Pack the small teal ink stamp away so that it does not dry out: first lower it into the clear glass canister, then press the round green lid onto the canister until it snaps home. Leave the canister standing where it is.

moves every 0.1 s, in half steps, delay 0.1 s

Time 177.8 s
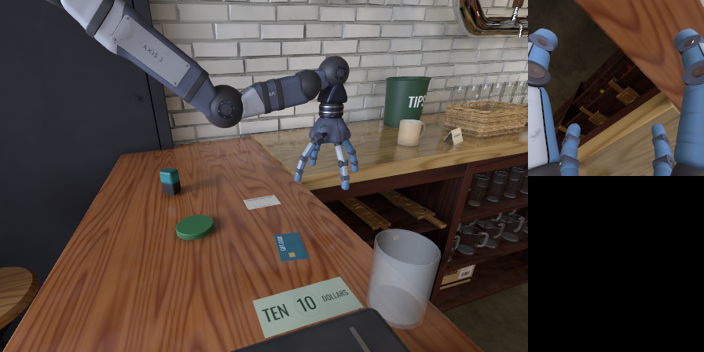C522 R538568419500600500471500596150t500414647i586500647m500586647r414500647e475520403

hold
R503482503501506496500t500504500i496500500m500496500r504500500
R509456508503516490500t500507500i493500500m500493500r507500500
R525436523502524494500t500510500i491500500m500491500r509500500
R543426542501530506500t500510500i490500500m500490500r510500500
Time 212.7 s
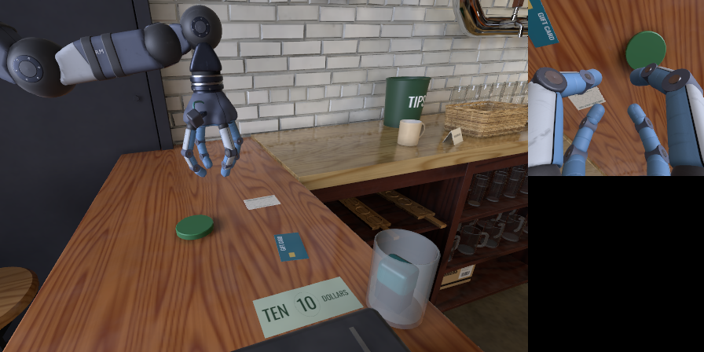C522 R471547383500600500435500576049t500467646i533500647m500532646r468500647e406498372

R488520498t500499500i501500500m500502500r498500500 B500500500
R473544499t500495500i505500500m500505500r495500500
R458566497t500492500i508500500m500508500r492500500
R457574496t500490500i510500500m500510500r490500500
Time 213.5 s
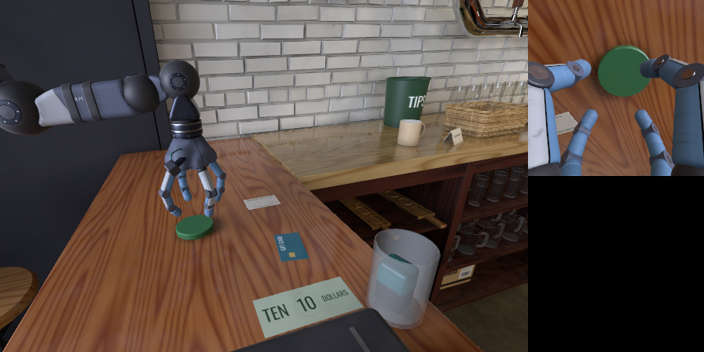C522 R457571381500600500435500576085t500449646i550500647m500550647r450500647e392515370

R486524499t500490500i511500500m500511500r489500500
hold
R500500500
hold
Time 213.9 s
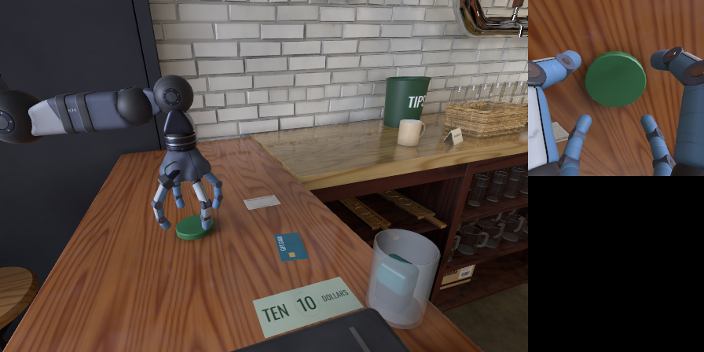C522 R455574381500600500435500576104t500440646i560500647m500560647r440500647e389517370

R500502500t500503500i499500500m500498500r501500500
R500514500t500506500i496500500m500495500r504500500
R500528500
R500534500t500504500i496500500m500495500r504500500
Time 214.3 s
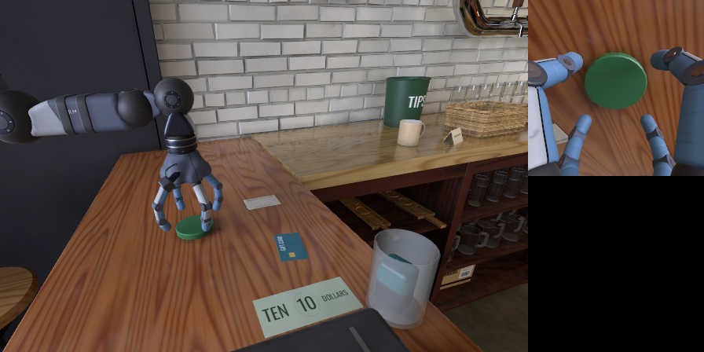C522 R455578381500600500435500576095t500445646i557500647m500556647r443500647e389517370

R503528500t500504500i495500500m500495500r504500500
R503516500t500504500m500495500r504500500
R500506500t500505500i495500500m500495500r504500500
Rt500505500i495500500m500495500r505500500
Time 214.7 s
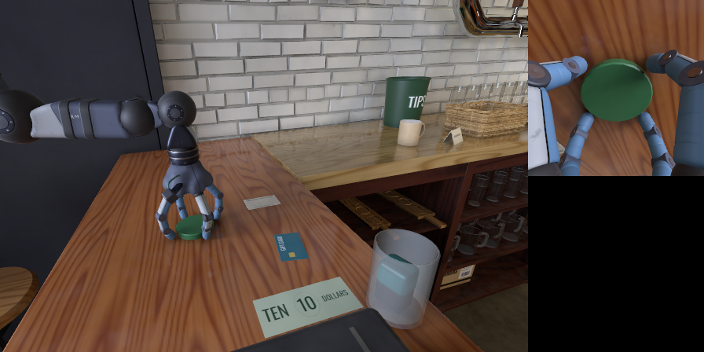C522 R455581381500600500435500576086t500449646i553500647m500552647r446500647e390516369

Rt500505500i495500500m500495500r505500500
Rt500505500i495500500m500495500r505500500
Rt500499500i495500500m500499500r505500500
Rt500499500i495500500r505500500
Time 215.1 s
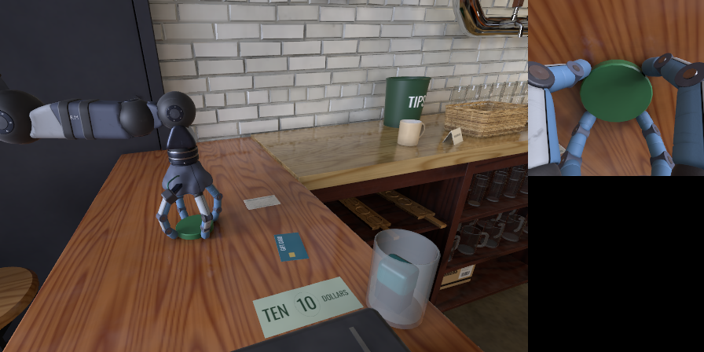C522 R455581381500600500435500576080t500452647i548500647m500549647r451500647e389517369

Rt500505499i494500499m500493499r506500499
Rt500515497i481500496m500480496r519500496
Rt500523494i469500490m500469491r531500490
Rt500524494i467500489m500466490r534500489
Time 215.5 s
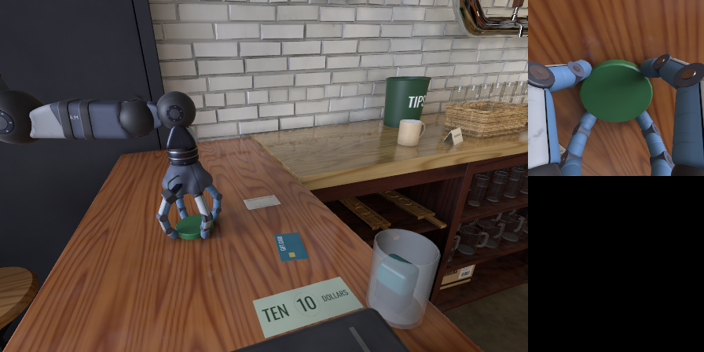C522 R455581381500600500435500576077t500454646i546500646m500547646r453500646e389517369

hold
Rm500467490
hold
R500494500
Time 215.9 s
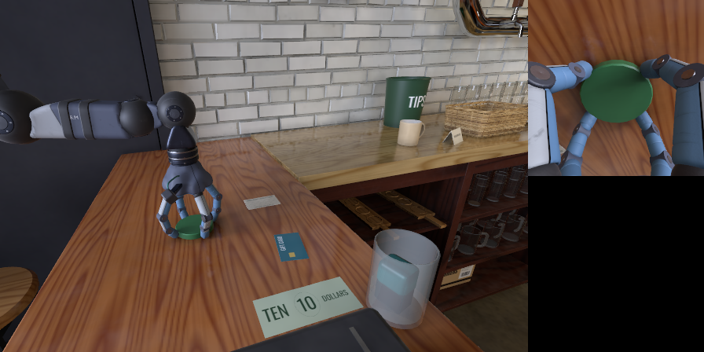C522 R455581381500600500435500576077t500454646i546500646m500547646r453500646e389517369

R504472501
R510446503
R525422504
R535410505
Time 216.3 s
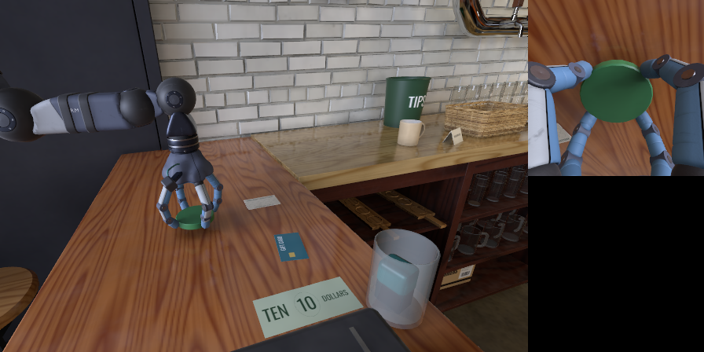C522 R459568382500600500435500576076t500455646i546500646m500547646r453500646e392514370

R545406508
R547410509
R545416508
R536430506
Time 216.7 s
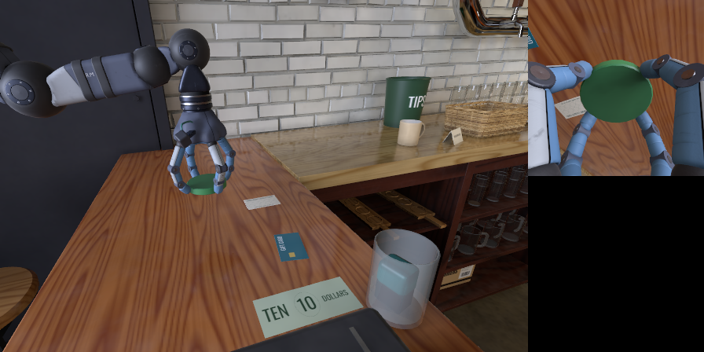C522 R467551383500600500435500576076t500455646i546500646m500547646r453500646e403502372

R520460504
R507486501
hold
hold
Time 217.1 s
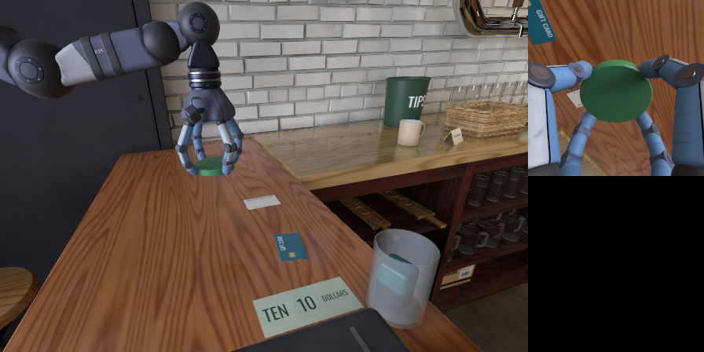C522 R470546384500600500435500576076t500455646i546500646m500547646r453500646e406498372

hold
B502495500
B506487499
B511477498
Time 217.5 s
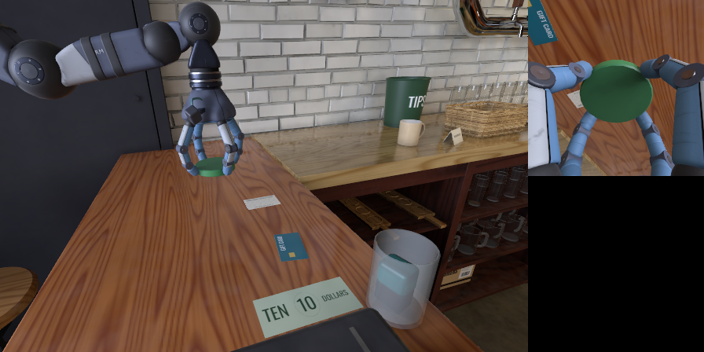C522 R473546381500600500435500576076t500455646i546500646m500547646r453500646e408498371

B516467497
B519459497
B522452496
B525447496
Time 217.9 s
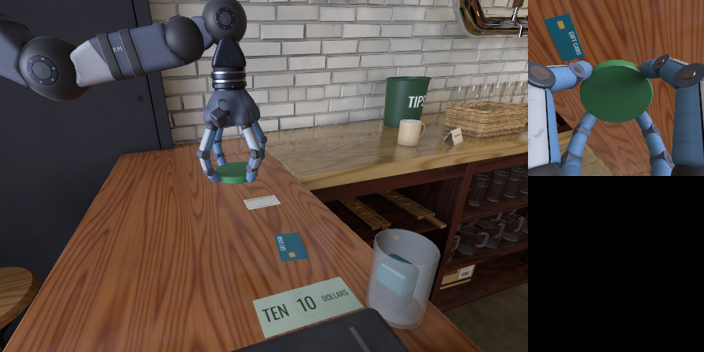C522 R487546370500600500436500577076t500455646i546500646m500547646r453500646e423498359

B528442495
B529440495
B529439495
B528439495
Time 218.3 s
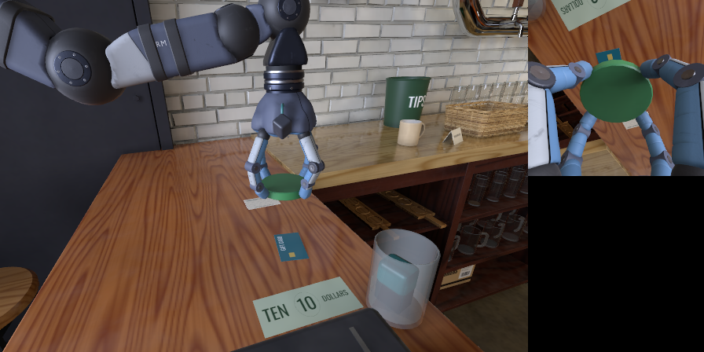C522 R511546351500600500437500578076t500455646i546500646m500547646r453500646e446498342

Ri468501490r533501490 B527441495
B526445496
B524450496
B521456497
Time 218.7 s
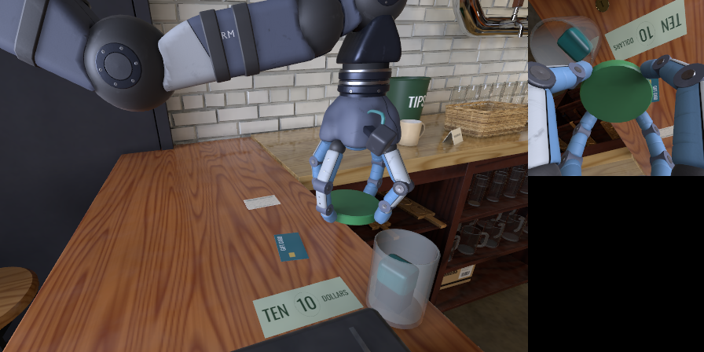C522 R534546331500600500438500579076t500455646i546500646m500547646r453501646e468498324

B517464497
B513473498
B509482498
B504491499
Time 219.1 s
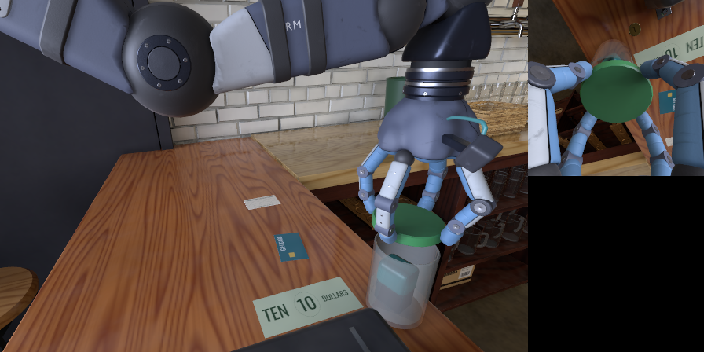C522 R543546323500600500438500579076t500455646i546500646m500547646r453501646e479498315

hold
hold
hold
hold
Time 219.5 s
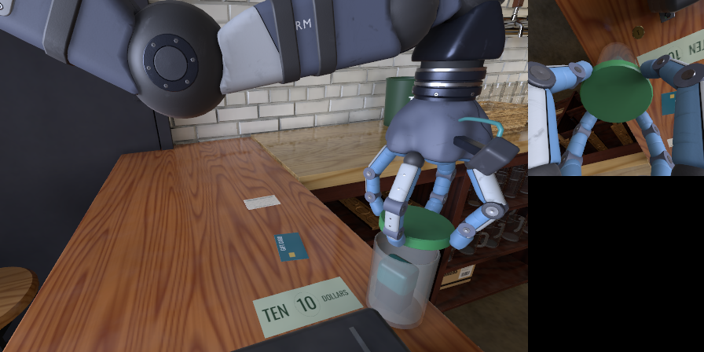C522 R544546323500600500439500579076t500455646i546500646m500547646r453501646e479498315

R499514507
R498528512
R498532512
R501526506
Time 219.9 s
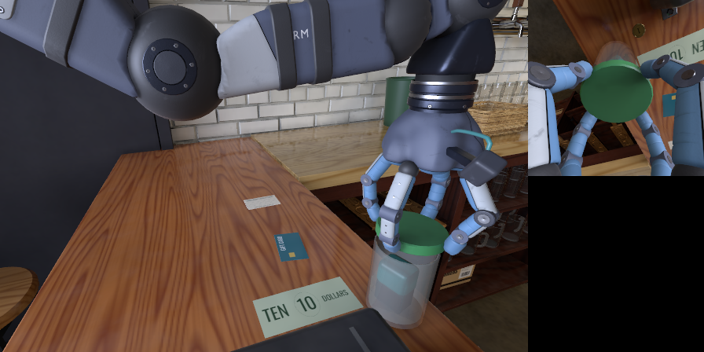C522 R543551325500600500439500579076t500455646i546500646m500547646r453501646e478499316

R500520503
R499518502
R500518500
R500520500
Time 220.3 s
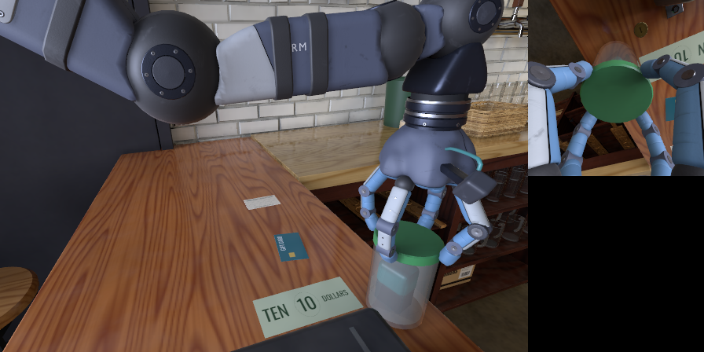C522 R544554325500600500439500579076t500455646i546500646m500548646r454501646e478500316

hold
R497518500i468500490r532499490
hold
hold
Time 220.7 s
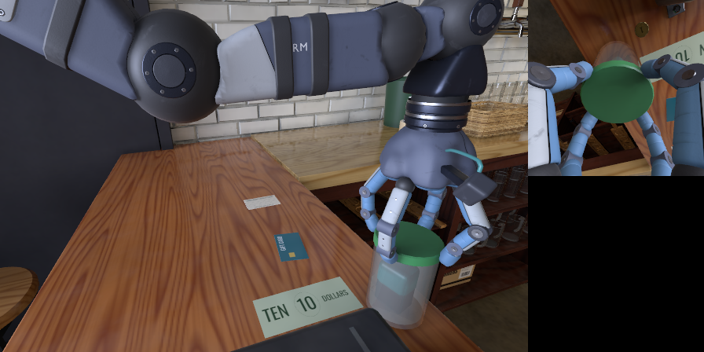C522 R544554325500600500439500579076t500455646i546500646m501548646r454501646e478500316

R497512500t500511498i483500497m499482497r517499497
R497506500t500501500i499500500m500500501r500500501
R498504499t500499500i500500501
R498502499i501500500m500501500r499500500
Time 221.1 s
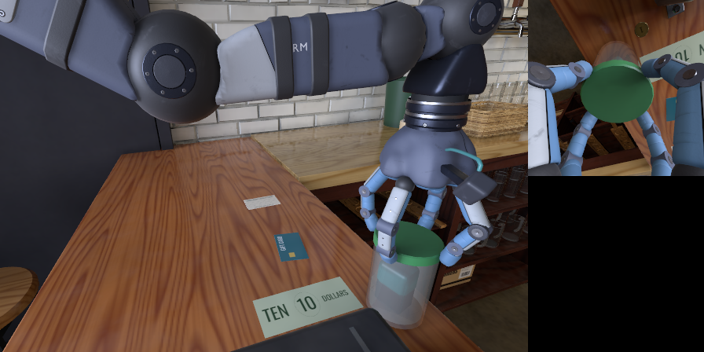C522 R544554325500600500439500579080t500453646i548500647m501550647r452501647e478500316

Rt500499500
R497500500
R498496499t500495500i504500500m500504500r496500500
R500486500t500490500i508500500m500509500r492499500
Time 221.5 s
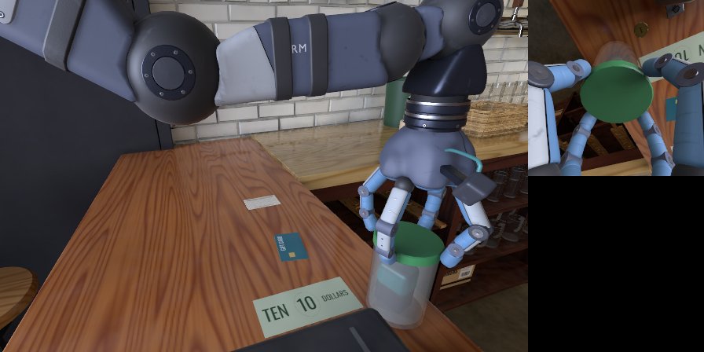C522 R543554325500600500439500579083t500452646i549500647m501551647r450501647e478500316

R504464501t500488500i510500500m499511500r487499499
R509442502t500489500i511500500m499511500r488499500
R519422502t500490500i511500500m499511500r489500500
R526412503t500490500i512500500m500511500r490500500
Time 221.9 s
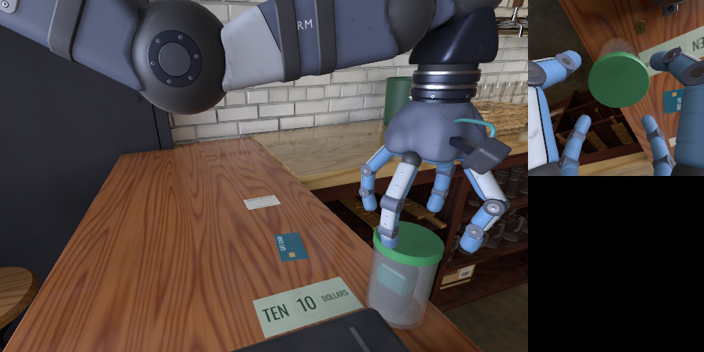C522 R545542325500600500439500579110t500437647i562500647m500564647r437500647e481495316

R527414504t500492500
R523432503m500503500
R513462503
R504488501
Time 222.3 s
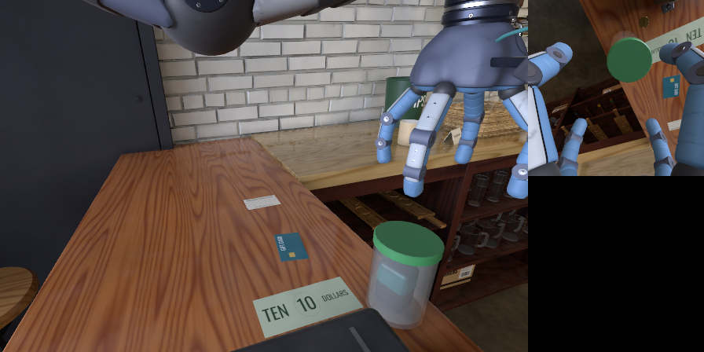C522 R550528326500600500439500579125t500430647i570500647m500571647r430500647e487484317

R500500500
hold
hold
hold
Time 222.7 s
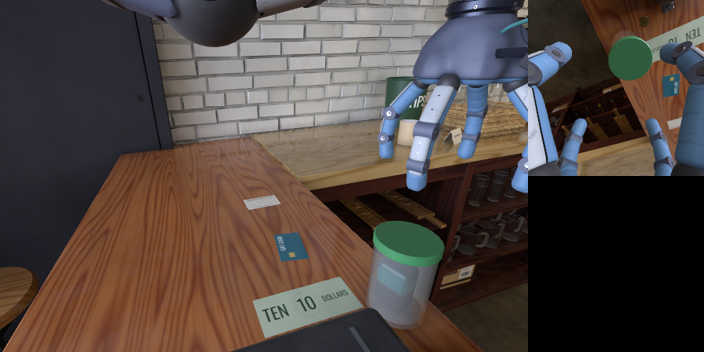C522 R550528326500600500439500579125t500430647i570500647m500571647r430500647e487483317

hold
hold
hold
hold
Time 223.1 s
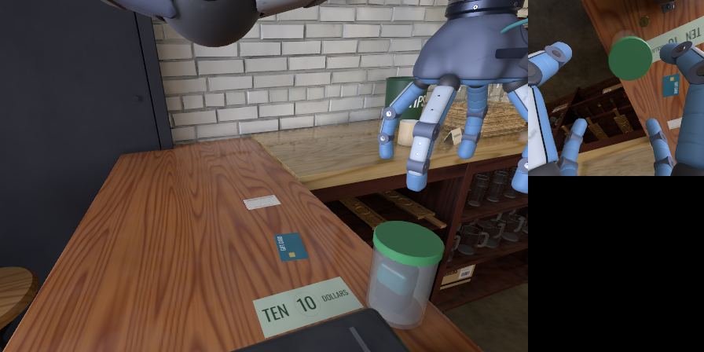C522 R550528326500600500439500579125t500430647i570500647m500571647r430500647e487483317

hold
hold
hold
hold
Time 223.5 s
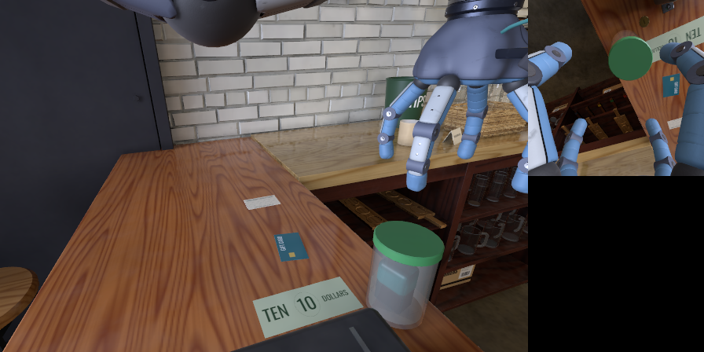C522 R550528326500600500439500579125t500430647i570500647m500571647r430500647e487484317

hold
hold
hold
hold
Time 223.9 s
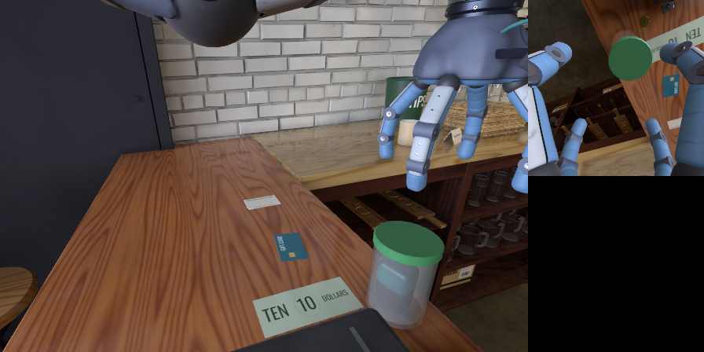C522 R550528326500600500439500579125t500430647i570500647m500571647r430500647e487484317

done
